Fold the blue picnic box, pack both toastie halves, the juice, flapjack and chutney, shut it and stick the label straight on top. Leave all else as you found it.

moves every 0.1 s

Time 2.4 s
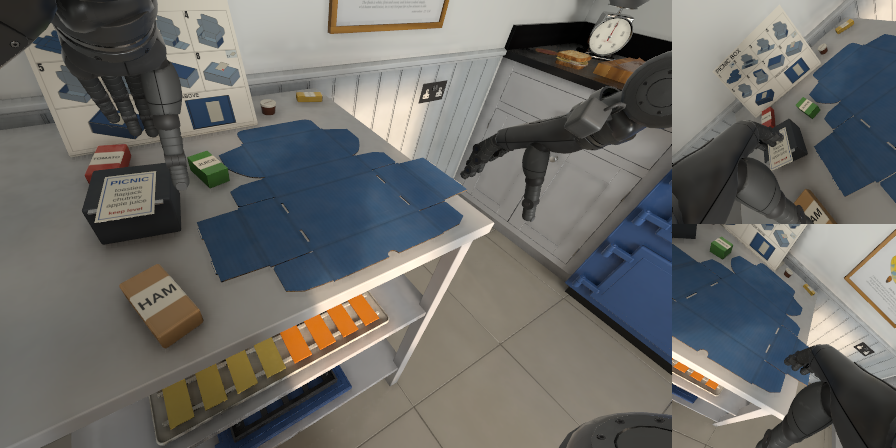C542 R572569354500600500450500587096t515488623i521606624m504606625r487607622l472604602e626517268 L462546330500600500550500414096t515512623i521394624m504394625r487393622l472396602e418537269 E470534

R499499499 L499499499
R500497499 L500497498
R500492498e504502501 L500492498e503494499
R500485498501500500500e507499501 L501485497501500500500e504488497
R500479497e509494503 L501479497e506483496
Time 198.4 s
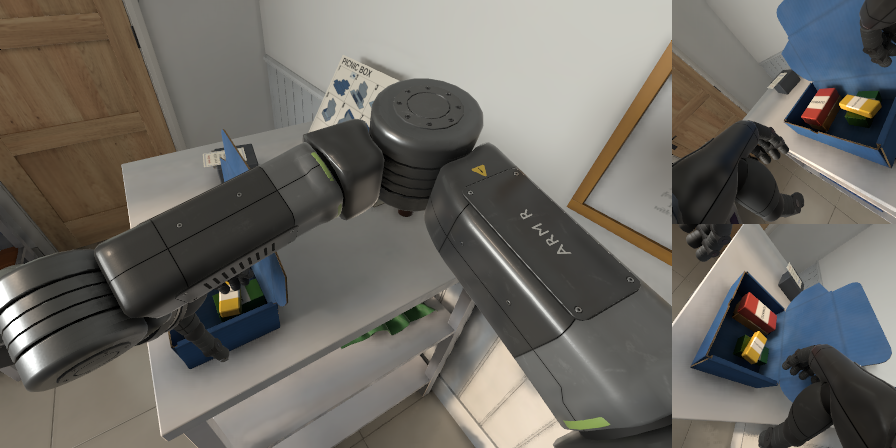C541 R468593309531595508484497599084t515497625i521597625m504597625r488597622l473594607e524536323 L414598313501598521496521402054t515488624i521419625m504419625r488418621l472416609e394612230 E485540

R527485444499506503500e491454480
R533487461499507503500e503463487
R541491482499507503500e519478499
R549495507499506503500e541477506
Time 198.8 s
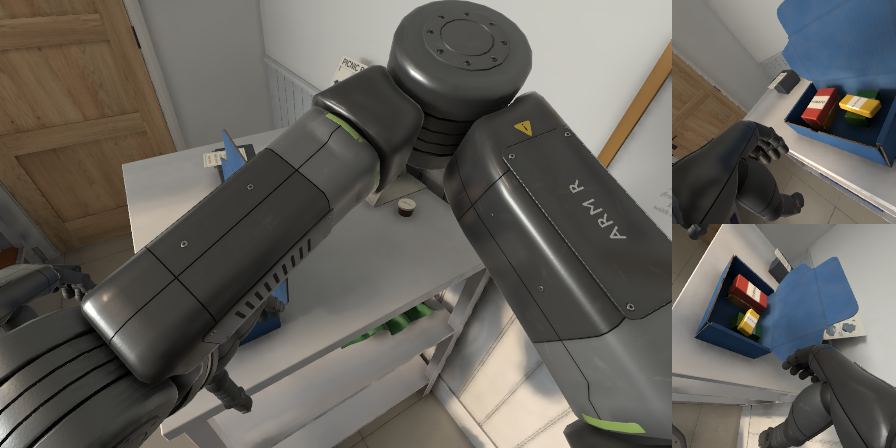C541 R479589297527596506491496600084t515497625i521597625m504597625r488597622l473594607e526522319 L414598313501598521496521402054t515488624i521419625m504419625r488418621l472416609e394613231 E485540

R556498523499506503500e556467502
R559499531500506503500e566472503
R558499532500506503500e571495509
R555500534500506503500e575512512
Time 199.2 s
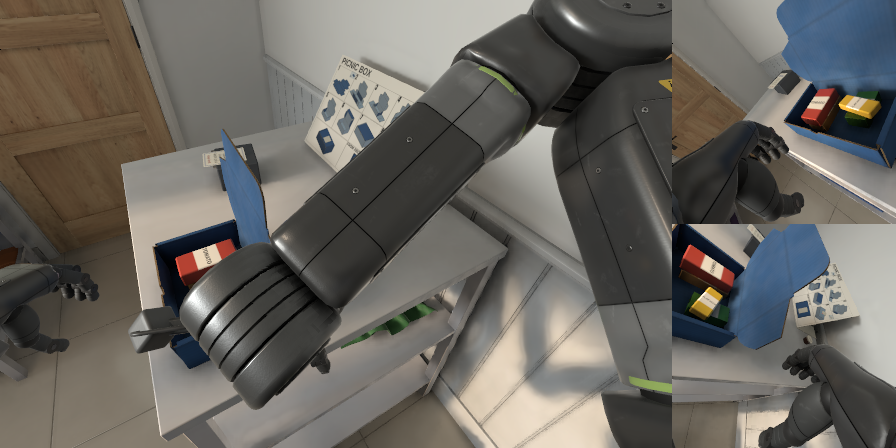C541 R503589309522597503500497600084t515497625i521597625m504597625r488597622l473594607e550513321 L414598313501598521496521402054t515488624i521419625m504419625r488418621l472416609e394612230 E485540

R550502538500506503500e574516506
R540505546500506503500e567517500
R531508553500506503500e557518496
R527509558501506503500
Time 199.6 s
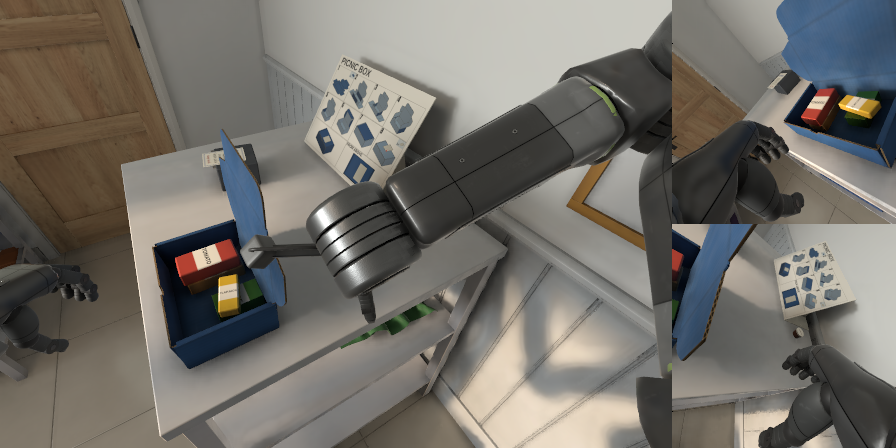C541 R518591327518598501508498600084t515497625i521597625m504597625r488597622l473594607e577520322 L413598313501598521496521402054t515488624i521419625m504419625r488418621l472416609e393612230 E485540

R526509559501505503500
R526509560501505504500
R525509559501506504500
R525509559501506504500e522515494
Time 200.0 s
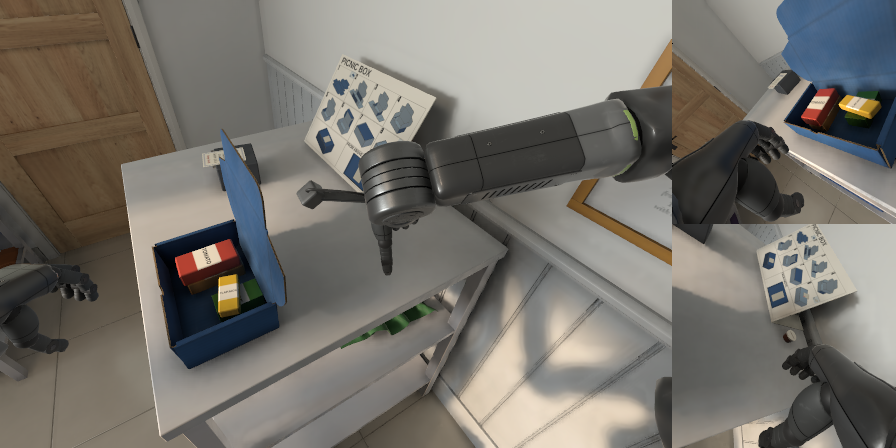C541 R527595351513599500516498599084t515497625i521597625m504597625r488597622l473594607e593529319 L413598313501598521496521402054t515488624i521419625m504419625r488418621l472416609e393612230 E485540

R525509559502506503500e517511495
R525508559502506504500e511511497
R525509560501506504500e507513500
R525508560501505504500e501512503
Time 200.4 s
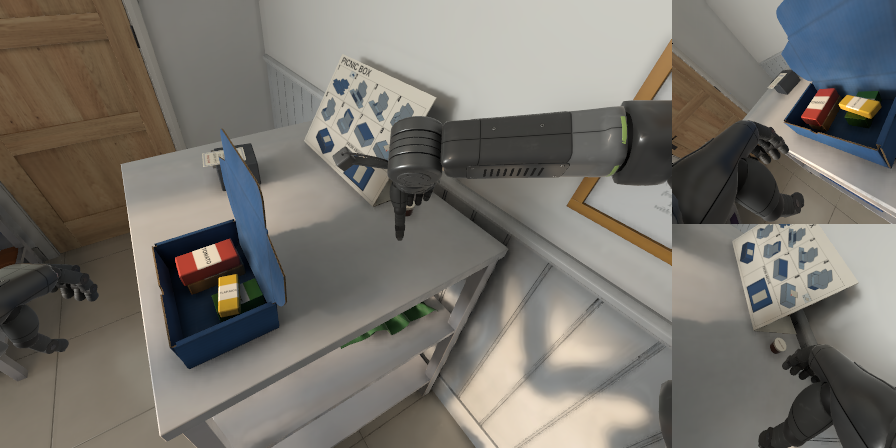C541 R537599374508600499524499597084t515497625i521597625m504597625r488597622l473594607e598533318 L414598313501598521496521402054t515488624i521419625m504419625r488418621l472416609e393613230 E485540

R525509560501505504500e497511505
R524508559502506504500
R524508559502506504500
R523508559502506504500
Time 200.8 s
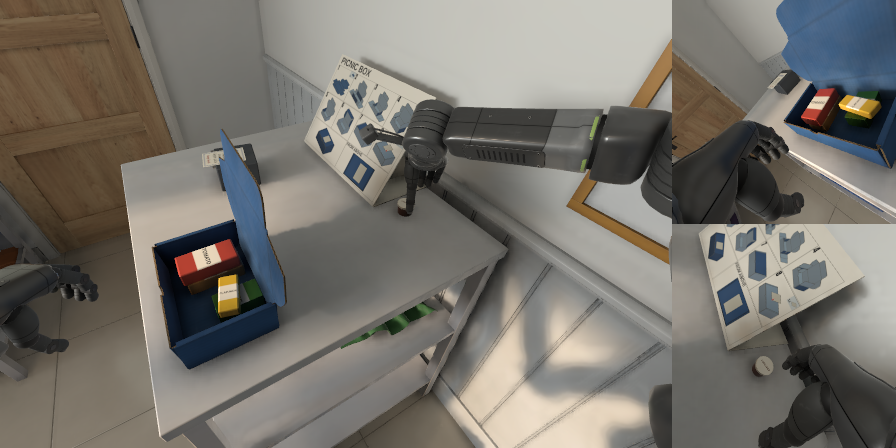C541 R547603398503600499532500595084t515497625i521597625m504597625r488597622l473594607e596538320 L414598313501598521496521402054t515488624i521419625m504419625r488418621l472416609e393612230 E485540

R521508555501505503500
R513504536501503502500
R504500515
hold
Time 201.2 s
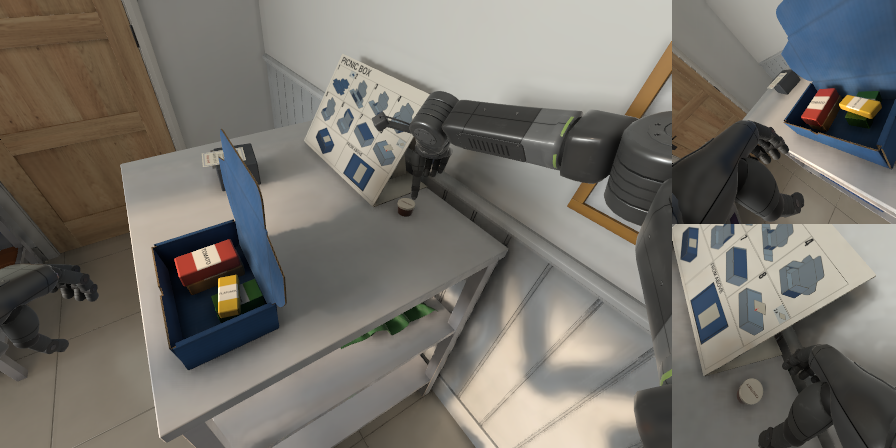C541 R552606410501600499535500594084t515497625i521597625m504597625r488597622l473594607e590543324 L414598313501598521496521402054t515488624i521419625m504419625r488418621l472416609e393612229 E485540

hold
hold
hold
hold
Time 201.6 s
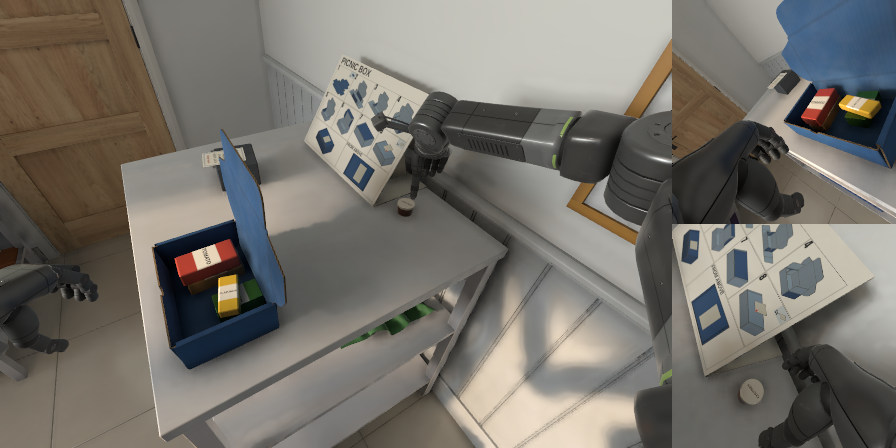C541 R552605410501600500535500594084t515497625i521597625m504597625r488597622l473594607e590543324 L413598313501598521496521402054t515488624i521419625m504419625r488418621l472416609e393612230 E485540

R498500500
hold
R498499499
hold
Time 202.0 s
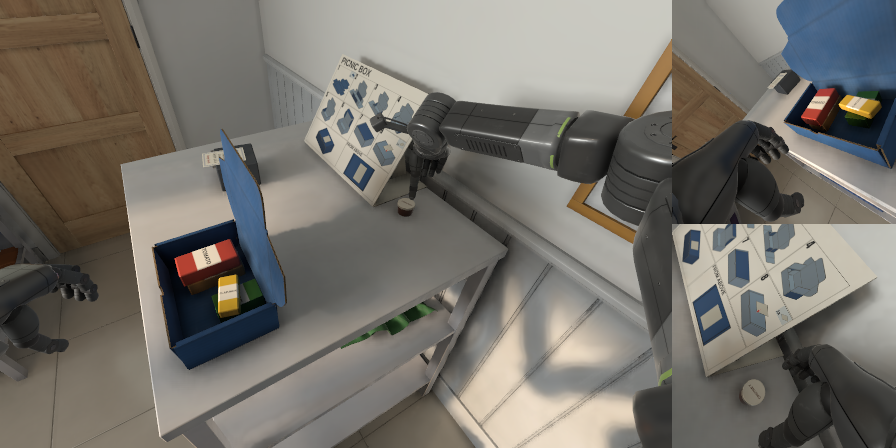C541 R551606410501600500535500594084t515497625i521597625m504597625r488597622l473594607e590543324 L413598313501598520496521402054t515488624i521419625m504419625r488418621l472416609e393612230 E485540

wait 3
Rt500498500i500502500m500501500r500497500
Rt500495500i501505500m501503500r500475496l500492502
Rt500493499i502506500m501507500r501450476l504462497
Rt500493498i502506499m502508500r502450452l506446474
